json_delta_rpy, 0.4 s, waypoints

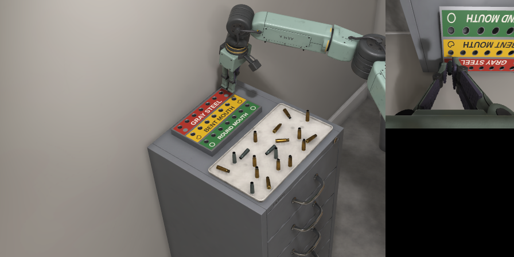R 877 -100 860, 21 0 -98, 0 100 0, 10. Base. Camera -59 950 1998, 54 -50 -68, -74 -66 -10

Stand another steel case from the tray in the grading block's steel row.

{"arm": {"position": {"x": 32.6, "y": 2.7, "z": -14.7}, "rotation": {"roll": -0.3, "pitch": -0.9, "yaw": 0.0}, "grip": 0.06}, "base": {"forward": -0.1, "left": 0.0, "turn_left": 0.0}}
